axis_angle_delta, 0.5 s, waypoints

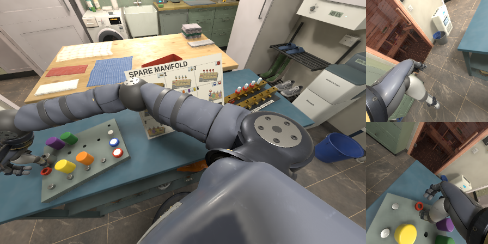R 569 218 77, 0 0 -100, 45 89 0, 39, tips 15 20 124, 24 74 125, 7 74 125, -10 40 66, -21 39 60. L 297 558 239, 0 0 -100, -88 -48 0, 96, tips 15 12 123, 21 -106 124, 4 -106 125, -13 -107 122, -28 -104 102. Base. Head -45 52. Camera 103 -53 518, 43 -43 -79, -71 -70 0

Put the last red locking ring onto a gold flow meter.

right position: 0.1 0.0 -3.3; rotation: -0.37 -0.01 -0.93 0.3; gripper: 2.7; thumb: 0.1 0.6 0.0; index: -0.1 -0.3 0.0; middle: 0.0 -0.3 0.0; ring: 0.0 -0.1 -0.1; little: 0.0 0.0 -0.1
left position: 0.0 0.0 0.0; rotation: -0.05 0.11 -0.99 0.5
base: 0.0 0.0 0.0
